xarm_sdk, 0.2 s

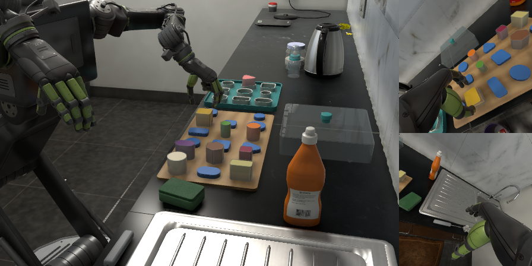R 451 -330 290, 0 0 -100, 100 0 0, 96, tips 15 -12 123, 21 106 124, 4 106 125, -13 107 122, -28 104 102. L 382 294 85, -1 0 -100, -96 -28 1, 55, tips 14 -12 124, 24 -82 125, 7 -82 125, -10 -41 66, -22 -39 59. Base. Camera 1033 -844 602, -46 78 -43, 87 50 -1
right.set_servo_cartesian([451.4, -330.0, 290.1, -179.9, -0.1, 90.0])
right.set_gripper_position(850)
right.move_thumb(15.0, -12.0, 123.1)
right.move_index(21.1, 105.6, 124.2)
right.move_middle(4.0, 106.3, 125.3)
right.move_ring(-12.5, 106.7, 121.6)
right.move_little(-28.1, 104.4, 102.2)
left.set_servo_cartesian([382.0, 294.0, 84.9, 179.6, 0.1, -74.0])
left.set_gripper_position(483)
left.move_thumb(14.4, -12.2, 124.5)
left.move_index(23.9, -81.8, 125.1)
left.move_middle(6.5, -81.5, 125.4)
left.move_ring(-10.0, -40.6, 66.2)
left.move_little(-21.7, -39.3, 59.3)
base.move(0.0, 0.0, 0.0)

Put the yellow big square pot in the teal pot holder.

right.set_servo_cartesian([451.6, -330.0, 290.1, -179.9, 0.0, 90.0])
right.move_thumb(14.9, -12.0, 123.1)
left.set_servo_cartesian([382.5, 294.8, 79.0, 179.6, 0.0, -74.0])
left.move_thumb(14.5, -11.9, 124.5)
left.move_index(23.9, -82.0, 125.1)
left.move_middle(6.5, -81.7, 125.4)
left.move_ring(-10.0, -40.6, 66.3)
left.move_little(-21.3, -39.3, 58.5)
